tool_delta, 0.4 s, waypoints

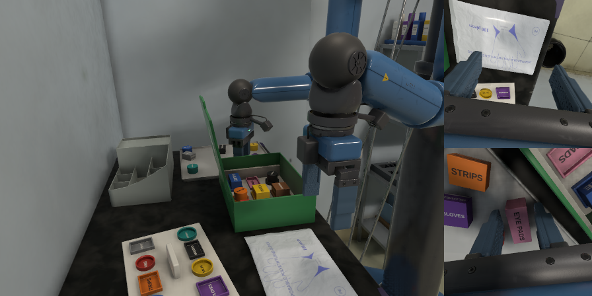R 45 397 920, 0 100 0, -41 0 -91, 44. L 153 272 445, -1 100 -1, 15 -1 -99, 94. Base. Camera 432, -2 35 94, 100 5 0

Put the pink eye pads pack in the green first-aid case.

R500500503500500498480 L500500500 B500500500
